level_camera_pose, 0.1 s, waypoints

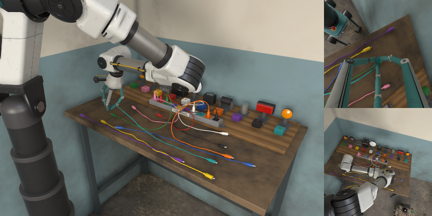R -263 548 1074, -29 93 22, 14 -18 97, 8, tips 0 -9 198, 11 6 199, -8 5 198. Base. Camera 608, -1 46 89, 100 1 0
R434637519471593522514482597008t500500500i500500500m500500500 B500500500

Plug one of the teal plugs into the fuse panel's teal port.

R434636519471593522514482597006t500514495i478487490m519490491
